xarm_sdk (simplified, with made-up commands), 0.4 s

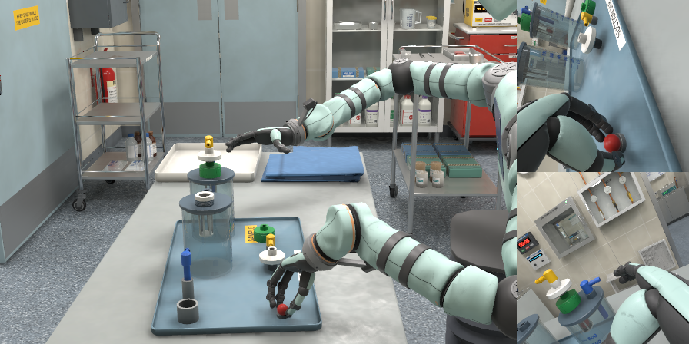R 622 -48 180, 10 96 -24, 99 -11 0, 81, tips 13 -31 89, 18 110 90, 3 110 91. L 467 365 23, 29 31 -91, -74 67 0, 23, tips 13 -21 104, 18 -56 105, 3 -57 105. Base. Camera 222 1432 620, 25 -92 -30, -97 -25 -2
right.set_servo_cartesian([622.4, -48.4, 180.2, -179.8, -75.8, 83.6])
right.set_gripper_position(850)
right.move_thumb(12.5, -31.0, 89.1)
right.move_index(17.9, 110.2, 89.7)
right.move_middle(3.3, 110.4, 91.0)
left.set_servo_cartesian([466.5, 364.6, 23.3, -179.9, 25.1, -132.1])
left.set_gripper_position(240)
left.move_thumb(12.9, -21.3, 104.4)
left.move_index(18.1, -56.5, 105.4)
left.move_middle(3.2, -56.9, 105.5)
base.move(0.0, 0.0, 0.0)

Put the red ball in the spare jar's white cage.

right.set_servo_cartesian([622.1, -48.5, 180.4, -179.8, -75.9, 83.7])
right.move_thumb(12.7, -31.2, 88.9)
right.move_index(17.9, 110.2, 89.6)
left.set_servo_cartesian([466.1, 365.2, 20.6, -179.9, 25.2, -132.1])
left.set_gripper_position(153)
left.move_thumb(12.9, -24.7, 103.5)
left.move_index(18.1, -52.7, 104.5)
left.move_middle(3.2, -53.6, 104.5)
base.move(0.0, -0.1, 0.0)
